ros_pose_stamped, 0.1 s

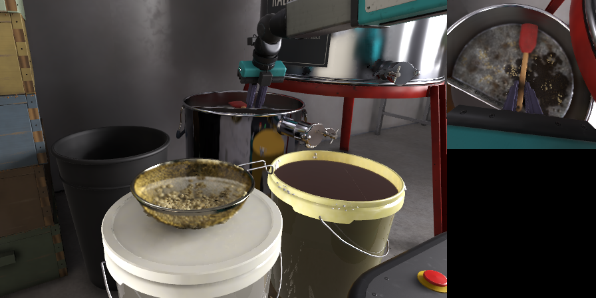R 835 -24 410, 41 -11 -91, -25 -97 0, 17. Camera 19 543 632, 82 -47 -33, -49 -87 1
pose: {position: {x: 0.8346, y: -0.0241, z: 0.4100}, orientation: {x: 0.968, y: -0.125, z: 0.214, w: 0.029}}
gripper: {position: 0.0165}

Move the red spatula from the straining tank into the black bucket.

pose: {position: {x: 0.8340, y: -0.0213, z: 0.4559}, orientation: {x: 0.969, y: -0.130, z: 0.210, w: 0.029}}
gripper: {position: 0.0000}
